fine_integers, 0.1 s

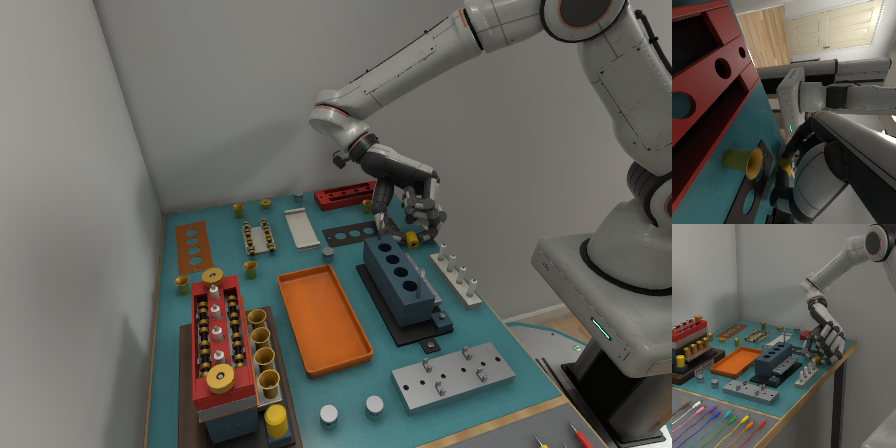R 478 -76 8, 3 73 -68, -100 5 0, 6, tips 24 46 154, 26 85 156, 9 61 96, -14 57 86, -30 57 78. Base. Camera 713 451 462, -13 -80 -59, -99 15 1
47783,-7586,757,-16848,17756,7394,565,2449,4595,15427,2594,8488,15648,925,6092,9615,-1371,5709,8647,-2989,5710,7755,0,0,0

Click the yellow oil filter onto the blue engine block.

47747,-7601,1374,-16846,17749,7390,0,2449,5095,15227,2659,8064,15483,925,6092,9215,-1371,5809,8247,-2975,5787,7533,3,8,0
